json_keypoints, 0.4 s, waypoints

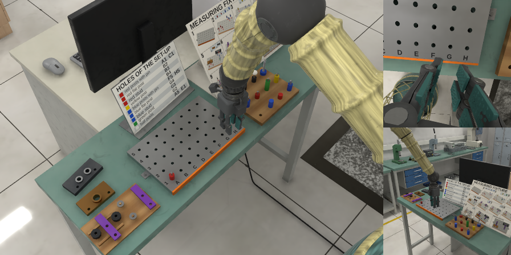R 732 -270 116, 0 0 -100, -11 -99 0, 26. Camera 136 357 1212, 48 -38 -79, -64 -77 -3
{"arm": {"points": [731.5, -270.0, 236.4, 734.1, -247.1, 116.4, 729.0, -293.1, 116.4]}}

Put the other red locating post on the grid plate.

{"arm": {"points": [783.5, -407.5, 238.1, 783.6, -382.8, 118.0, 784.6, -433.1, 118.2]}}
